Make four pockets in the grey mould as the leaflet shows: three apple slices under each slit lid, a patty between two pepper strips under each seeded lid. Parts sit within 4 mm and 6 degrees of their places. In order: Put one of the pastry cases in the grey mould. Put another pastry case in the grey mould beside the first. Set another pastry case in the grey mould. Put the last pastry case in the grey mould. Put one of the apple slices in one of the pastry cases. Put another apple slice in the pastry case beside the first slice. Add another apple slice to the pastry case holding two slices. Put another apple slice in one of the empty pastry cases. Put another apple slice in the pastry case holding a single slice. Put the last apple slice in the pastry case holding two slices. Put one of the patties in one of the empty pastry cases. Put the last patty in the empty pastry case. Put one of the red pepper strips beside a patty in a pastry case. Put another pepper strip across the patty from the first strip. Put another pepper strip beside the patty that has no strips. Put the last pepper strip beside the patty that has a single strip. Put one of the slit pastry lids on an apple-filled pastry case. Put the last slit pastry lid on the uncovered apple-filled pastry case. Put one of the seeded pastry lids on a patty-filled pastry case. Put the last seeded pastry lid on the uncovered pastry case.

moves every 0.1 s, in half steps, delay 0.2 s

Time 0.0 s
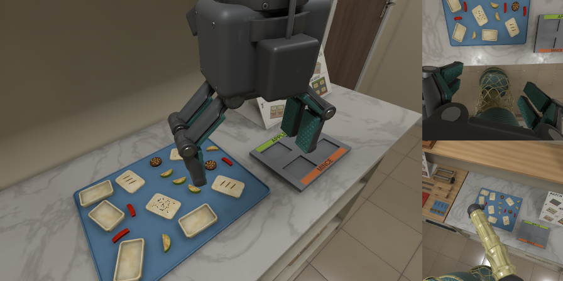C541 R509544295500600500595500531112e618437282

hold
B503500505
B511500519
R497502501 B520501537
B527501552
R493502503 B532502559
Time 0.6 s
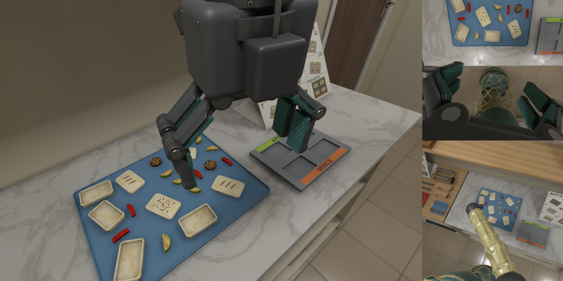C541 R504543294500600500594500535112e615437284

B533502561
R500498497 B531502556
B525501544
B517501528
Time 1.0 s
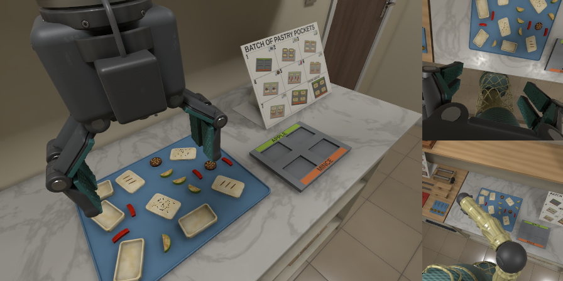C541 R481544289501600500586500551112e593437298

R504498499
R507498499
hold
hold
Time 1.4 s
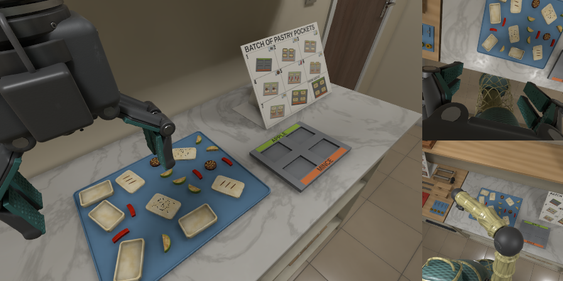C541 R472544287501600500582499557112e580437305

hold
hold
hold
R488522505500506500460
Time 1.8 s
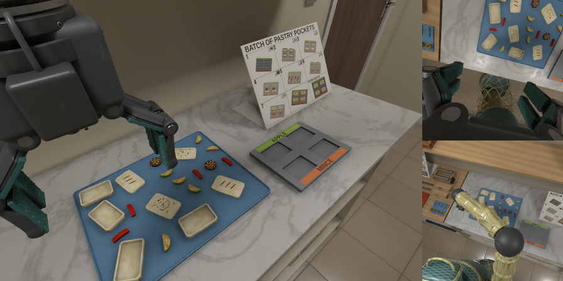C541 R472544287501600500582499557112e580437305

R474548513501510501460
R460572518500516500460
R455584519499518501500e433530504
R455590522500520503500e430534504
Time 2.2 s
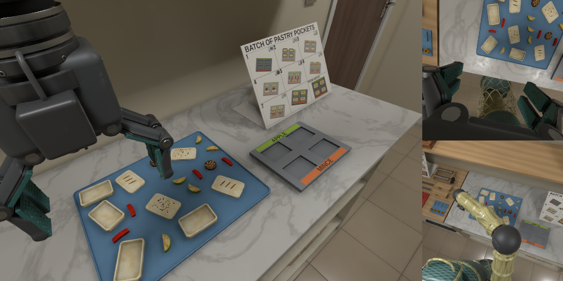C541 R469551288500600500585500552112e577438304

R458592522501520501460e429536499
R460592518501520501473
R461594517501520501500
R464596517501522501500
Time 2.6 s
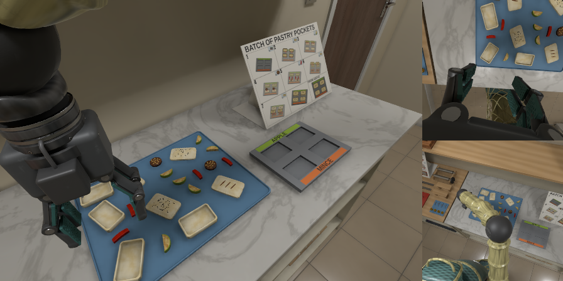C541 R459570293501600500592499539069e561445305

R468598515500522503500e434548498
R474600513500520503500e436550501
R481598509501518501500e439548496
R488578505501516501500e452536492
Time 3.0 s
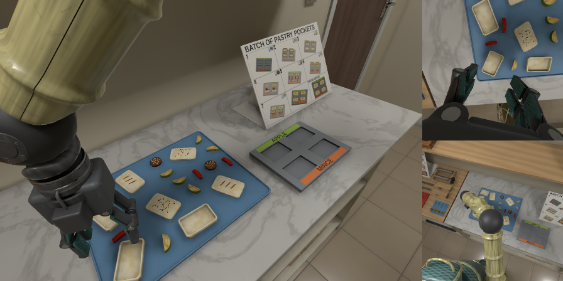C541 R452591296500600500597500524068e546455303

R494554500500512503500e469524493
R499526501
R500508500500502500500
hold
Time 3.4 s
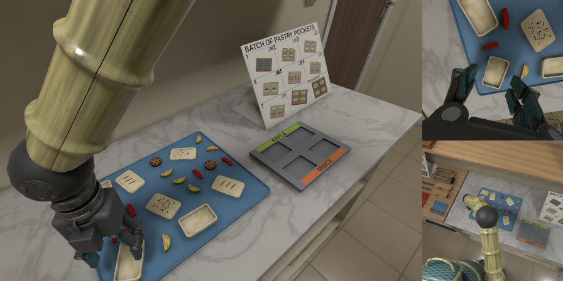C541 R450606297500600500599500514068e536463303

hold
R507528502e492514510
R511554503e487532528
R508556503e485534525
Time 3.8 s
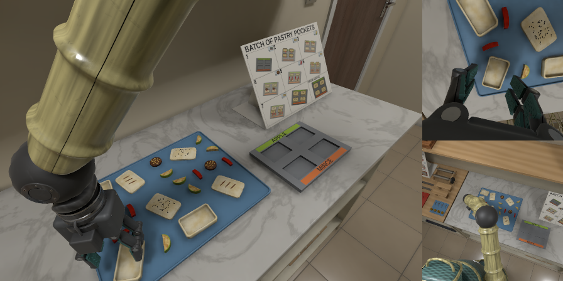C541 R450607297500600500599500513068e535464302

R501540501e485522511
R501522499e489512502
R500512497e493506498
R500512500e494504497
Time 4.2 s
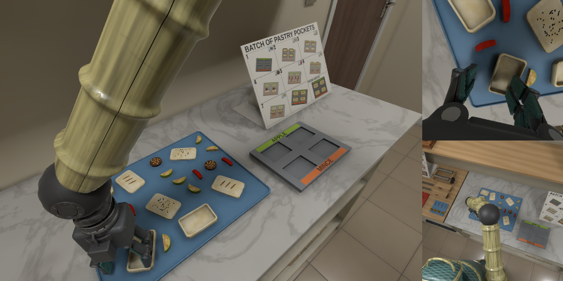C541 R451617298501600500599499514068e532470307

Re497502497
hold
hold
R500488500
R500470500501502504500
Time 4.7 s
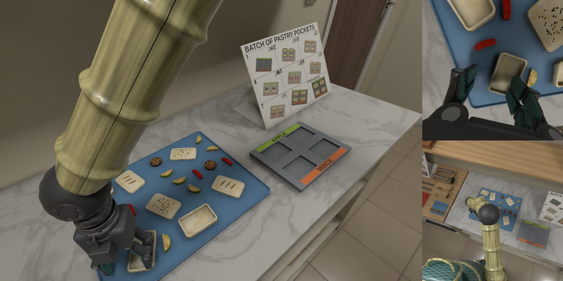C541 R451618298501600500599499513069e531471307

R499460499
R501464499501500501500e517482501
R500480500
hold
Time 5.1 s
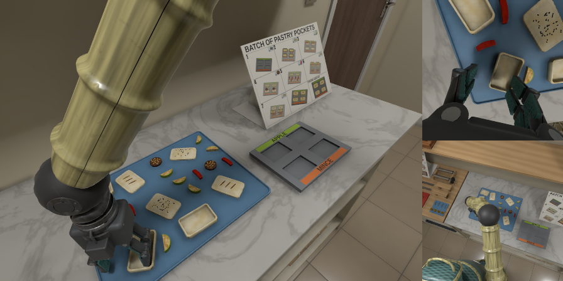C541 R451613298499600500599501513068e533467306

hold
hold
R515504511500502500491
R527512521
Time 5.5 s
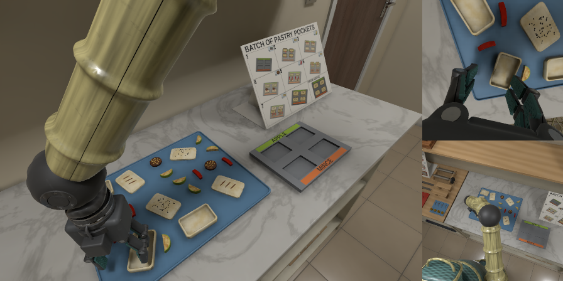C541 R451611298499600500599501513068e535466306

R526524522500502500500
R516532515500502500500
R508530506
R503524500
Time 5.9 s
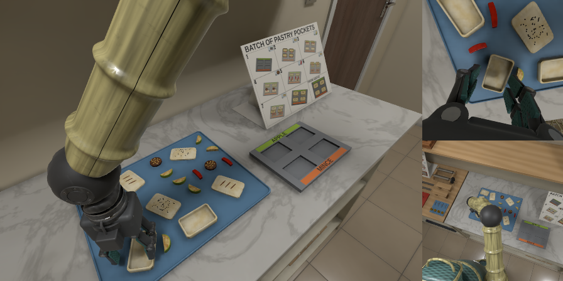C541 R455613301499600500599501512059e536466308

R500514500
R500508500
hold
hold
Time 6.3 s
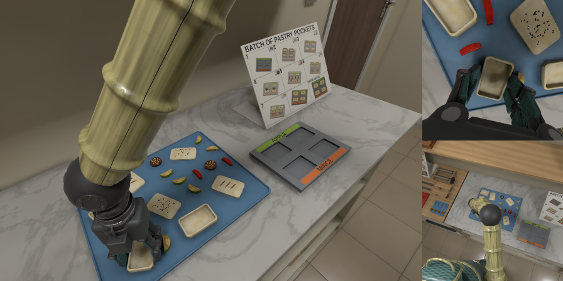C541 R456619302499600500599501511059e534469308

hold
R500498500500502500493
hold
R500500500500500500500
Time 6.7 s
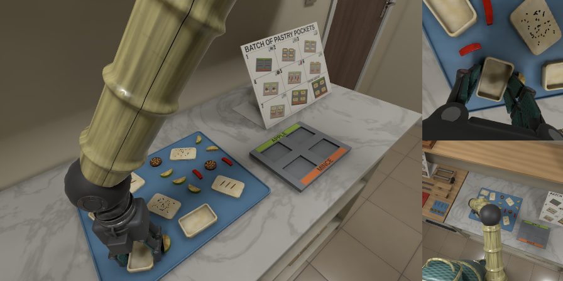C541 R456619302499600500599501511059e533469308

hold
hold
hold
R500500500500500500495
hold
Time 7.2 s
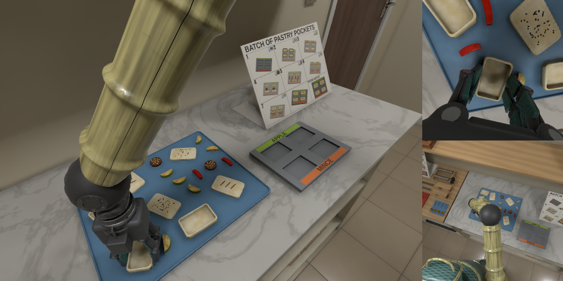C541 R456619302499600500599501511053e534469308

hold
hold
hold
hold
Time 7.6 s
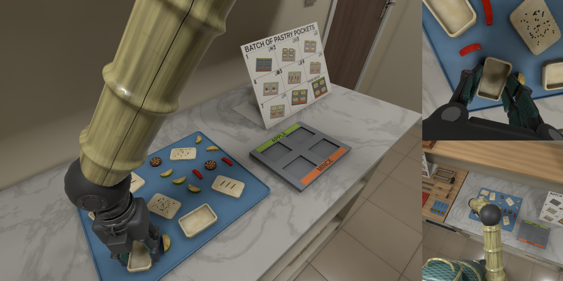C541 R456619302499600500599501510049e534469308

R501480499
R504458502e525478507
R523448517500506500500e542468513
R546454536500514500500e553462517
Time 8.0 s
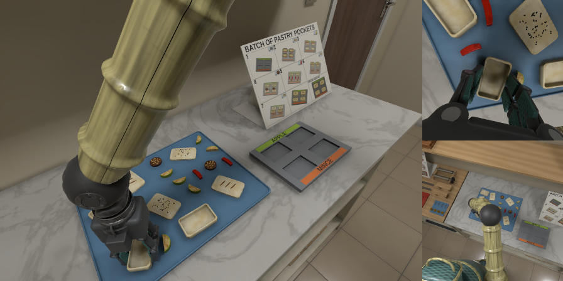C541 R456616302499600500599501511049e534468308

R569468558500520500500
R586484571499522499500
R596494575499524499500
R597498577500526500500e564476531
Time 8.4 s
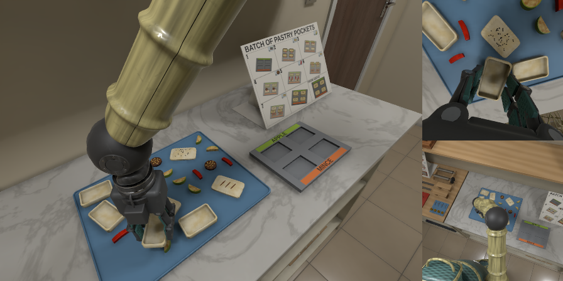C541 R468608311499600501600501500049e545460311

R597498577500526500500
R597500577499524499500
R595500578500524497500e561484526
R594500577501524499500e561486526
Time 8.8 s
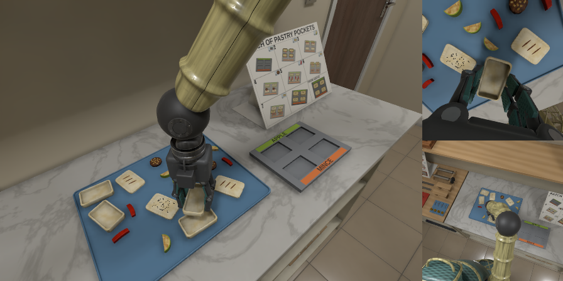C541 R489608328499600500598501481049e560454318

R594500577501526499500e562488527
R597500577501526499500
R595500578501524499500
R595498578500524500500
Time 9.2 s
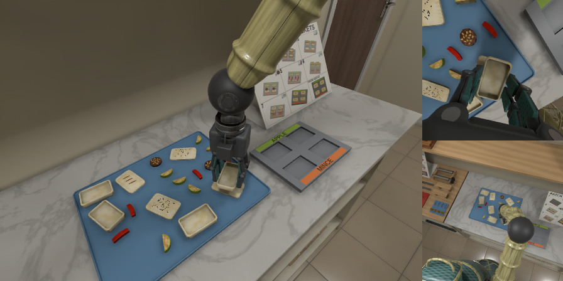C541 R510608345499600500593501463049e574451324

R595498578500526500500e568498527
R597500577500526497500e567500526
R597500577500524497500e563502521
R594500577501524499500e561502520
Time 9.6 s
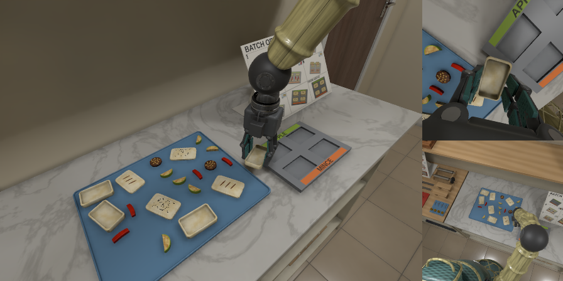C541 R531608362499600500584501446049e589450330

R594498577501526499500e561504520
R595500578501526499500e561506520
R591502577501524499500e557510518
R585504569501524499500e549512518
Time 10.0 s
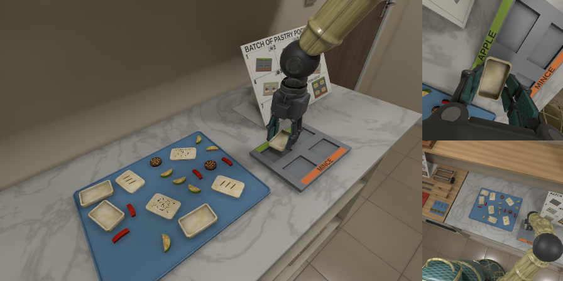C541 R552608378499600500572501431049e604450335

R567506556501518499500
R546508539501510499500
R523506520501506499500
hold
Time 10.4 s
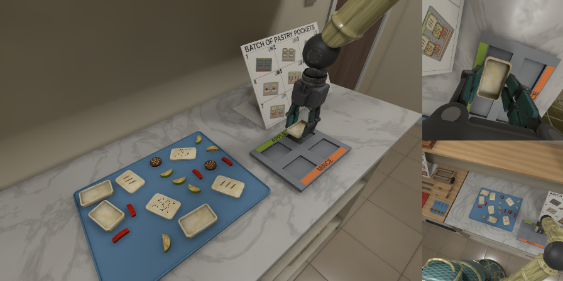C541 R569609392499600500561500421049e616453340

hold
hold
hold
hold
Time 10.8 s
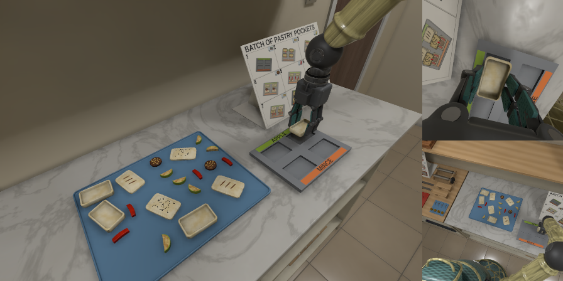C541 R570610393499600500560501420049e617454341

R499498501
hold
hold
R499500499
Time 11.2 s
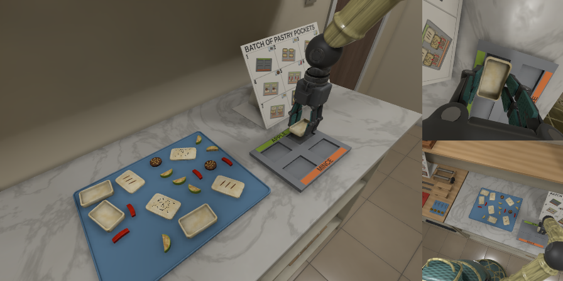C541 R570610393499600500560501420049e617454341

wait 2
R500516500
R503534500
R501536501
R500524500
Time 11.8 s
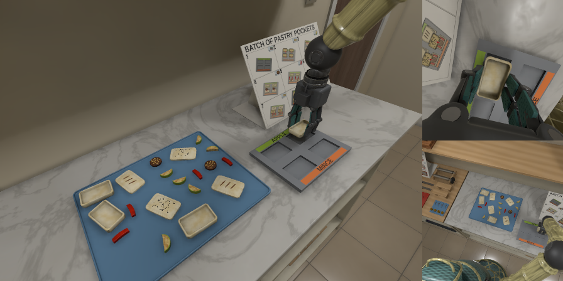C541 R570612393499600500560501420049e616454341

R500512497
R500508497
hold
hold
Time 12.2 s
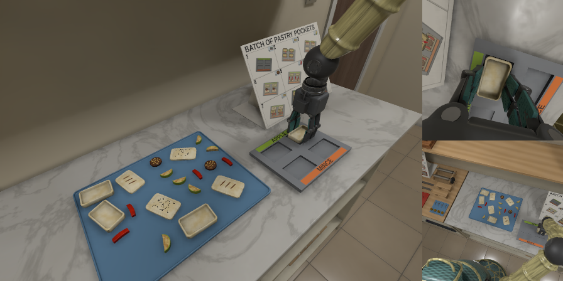C541 R571617393499600500560501420049e614457344

hold
hold
R499498499500500500519
hold
hold
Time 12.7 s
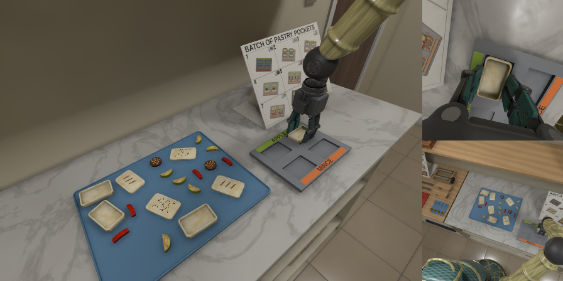C541 R571617393499600500560501420049e613458345

hold
R500492500
R500478500e513490491
R488466487e505480479
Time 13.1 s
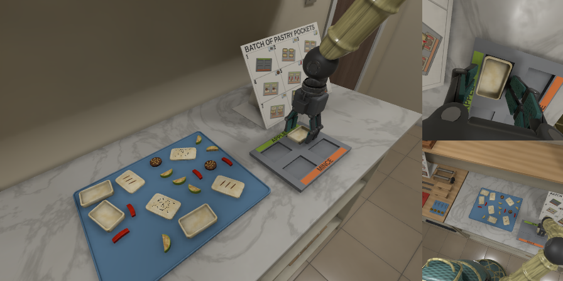C541 R570617393499600500560501420068e613458345

R462462464500502500500e483472469
R435468443e455470462
R414482427e431476463
R405494416499502499500e417480462
